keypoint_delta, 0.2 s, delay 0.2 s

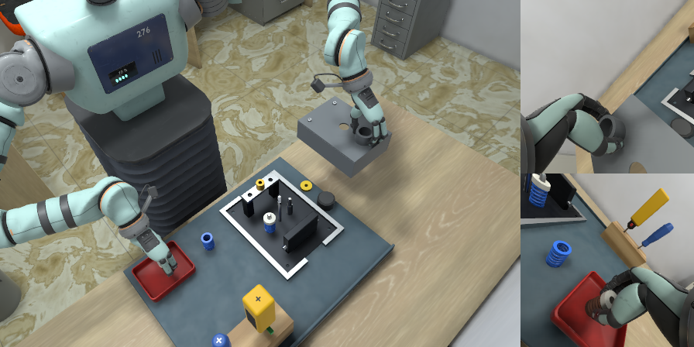R -262 821 384, 0 100 0, 66 0 -75, 23, tips 13 20 104, 18 56 105, 3 57 105. L 200 653 605, -1 100 2, -66 -3 75, 32, tips 12 -17 104, 17 -61 105, 3 -62 105. Base. Camera 877, -4 79 61, 100 5 0

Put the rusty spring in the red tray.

R500500500491500509508500490t500493500i500508500m500508500 L500499500509501490490500511t503470489i499520494m500510497 B500500500
